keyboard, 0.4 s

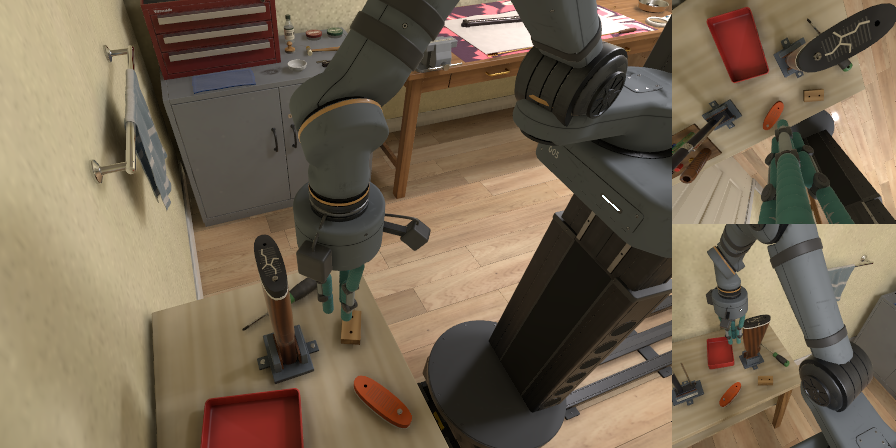R 4 493 326, 1 100 0, -56 0 83, 17. Base. Camera 777, 0 71 70, 100 0 0

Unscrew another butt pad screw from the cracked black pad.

> a74 r25 w40 e30
